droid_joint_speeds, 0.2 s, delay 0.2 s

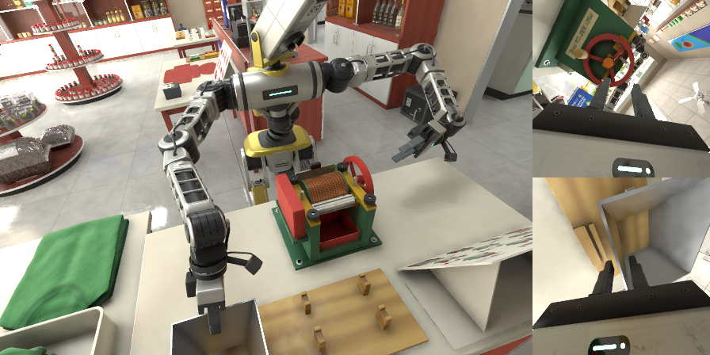R joints 87 22 -86 40 -109 73 -73, 685 -272 119, 34 -14 -93, 94 9 33, 28. L joints 53 95 -78 106 4 59 -3, 373 290 198, 32 -94 -11, 39 3 92, 38. Torso joints 378. Base. Camera 932 -147 661, -77 6 -63, 16 98 -11

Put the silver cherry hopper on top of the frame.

[0.00, 0.00, 0.00, -0.01, 0.00, 0.00, 0.00, 1.00, 0.00, 0.00, 0.00, 0.00, 0.00, 0.00, 0.00, 0.66, 0.000, 0.000, 0.000, 0.00]
